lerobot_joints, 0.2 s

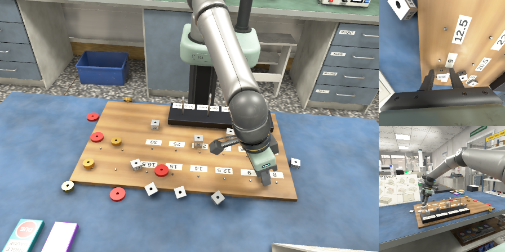R joints 8 69 33 54 -11 65 -93, 710 153 32, -9 34 -94, -97 -25 0, 38. Torso joints 504. Base. Camera 1186 -27 579, -76 -2 -65, -6 100 5
{"j1.pos": 7.5, "j2.pos": 68.8, "j3.pos": 33.1, "j4.pos": 53.8, "j5.pos": -11.4, "j6.pos": 64.5, "j7.pos": -92.8, "grip.pos": 35, "t1.pos": 504.5, "forward.pos": 0.0, "left.pos": 0.0, "turn_left.pos": 0.0}

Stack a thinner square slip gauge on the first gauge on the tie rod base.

{"j1.pos": 6.8, "j2.pos": 67.4, "j3.pos": 31.6, "j4.pos": 54.1, "j5.pos": -11.2, "j6.pos": 64.9, "j7.pos": -88.3, "grip.pos": 35, "t1.pos": 504.5, "forward.pos": 0.0, "left.pos": 0.1, "turn_left.pos": 0.0}
